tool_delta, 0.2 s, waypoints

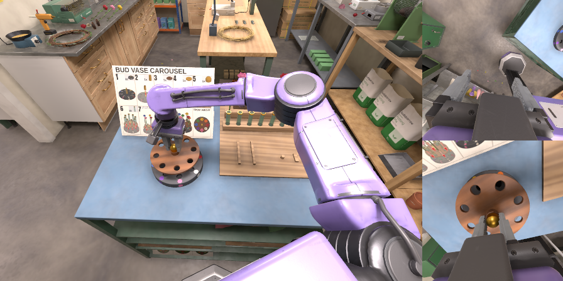R -135 516 411, -1 100 0, 99 1 -16, 29. L -543 192 49, 0 100 0, 92 0 38, 94. Base. Head -23 50. Camera 635, 0 76 65, 100 0 0

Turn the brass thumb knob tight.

R500500501500500502471 L500500500 B500500500
